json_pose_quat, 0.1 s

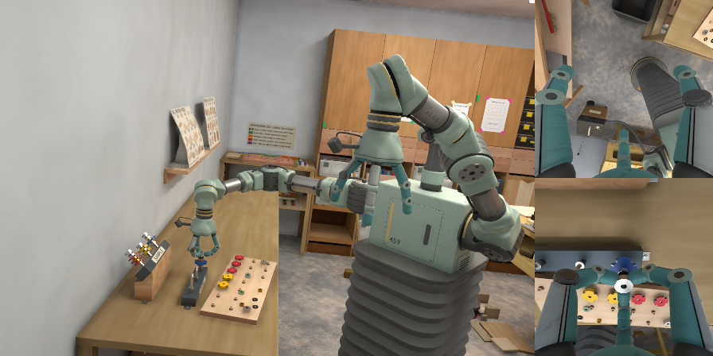R 407 -616 88, 0 0 -100, -97 -25 0, 17, tips 0 -16 131, 15 7 131, -14 8 131. L 563 113 504, 0 0 -100, 0 -100 0, 142, tips 0 82 147, 71 -41 147, -71 -41 147. Base. Camera 1254 513 711, -69 -69 -22, -72 69 10
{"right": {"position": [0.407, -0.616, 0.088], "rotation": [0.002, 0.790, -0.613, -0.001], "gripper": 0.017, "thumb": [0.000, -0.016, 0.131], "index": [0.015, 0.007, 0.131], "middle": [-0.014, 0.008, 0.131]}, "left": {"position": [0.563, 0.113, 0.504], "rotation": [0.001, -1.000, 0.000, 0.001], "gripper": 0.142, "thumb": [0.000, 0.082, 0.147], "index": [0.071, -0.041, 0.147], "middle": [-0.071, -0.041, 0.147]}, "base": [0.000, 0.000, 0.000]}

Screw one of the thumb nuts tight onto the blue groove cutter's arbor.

{"right": {"position": [0.406, -0.614, 0.088], "rotation": [-0.001, 0.544, -0.839, 0.001], "gripper": 0.002, "thumb": [0.000, -0.005, 0.123], "index": [-0.001, -0.001, 0.119], "middle": [0.003, -0.003, 0.117]}, "left": {"position": [0.562, 0.113, 0.504]}}
